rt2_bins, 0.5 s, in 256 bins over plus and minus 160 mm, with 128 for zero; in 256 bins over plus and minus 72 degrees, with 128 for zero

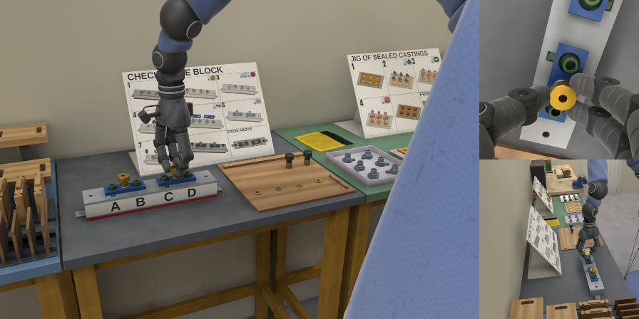R 735 3 90, 1 -1 -100, 98 -18 1, 15, tips 0 -19 176, 15 19 177, -15 18 178. Camera -52 579 520, 65 -65 -39, -71 -70 0

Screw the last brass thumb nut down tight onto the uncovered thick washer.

0 129 129 127 129 128 44 255 128 130 127 128 126 128 128 126 127
